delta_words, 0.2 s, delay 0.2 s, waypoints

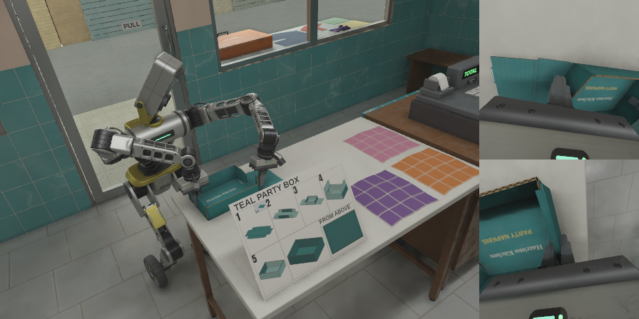R -254 853 1057, 0 100 0, -85 0 -53, 8. L 0 856 1152, -22 97 -13, -83 -26 -49, 0. Base. Camera 1732, -6 54 84, 99 10 0

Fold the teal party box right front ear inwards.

R down 6 tipaway 0 close 2 L left 35 near 8 tipaway 0 B500500500
